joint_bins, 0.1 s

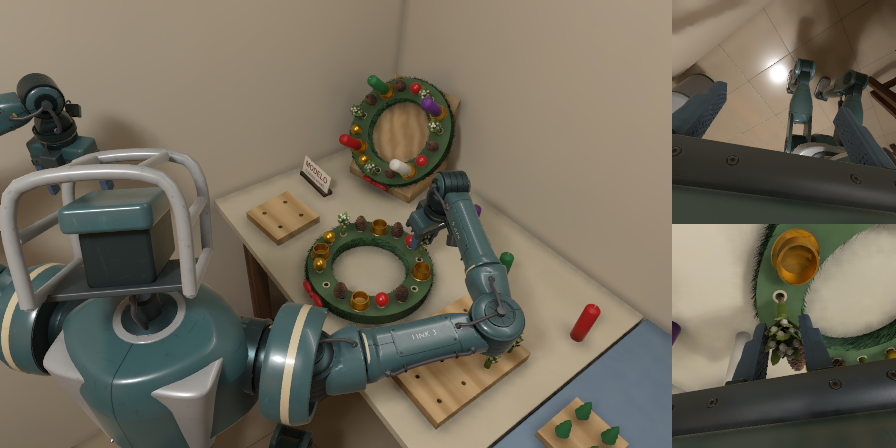R joints 95 70 -84 90 -84 88 -20, 497 -397 893, 18 16 -97, -65 76 0, 30. L joints -4 126 40 113 -43 102 -137, 302 286 1084, 0 0 -100, 0 -100 0, 110. Torso joints 252. Base. Camera -351 -334 1716, 72 12 -68, 19 -98 2

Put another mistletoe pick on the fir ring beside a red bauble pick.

127 128 128 128 128 127 128 65 128 128 128 128 128 128 128 255 128 128 128 128
